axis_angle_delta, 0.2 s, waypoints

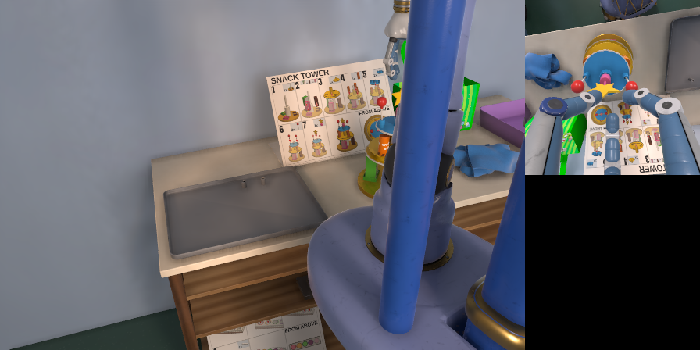R 392 -291 347, 0 0 -100, 80 60 0, 30, tips 0 -23 147, 20 12 146, -20 12 146. Base. Camera -363 517 711, 76 -39 -52, -50 -86 -7

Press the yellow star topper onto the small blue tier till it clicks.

position: -0.5 3.8 2.0; gripper: 3.1; thumb: 0.0 0.0 0.0; index: 0.0 0.0 0.0; middle: 0.0 0.0 0.0
base: 0.0 0.0 0.0
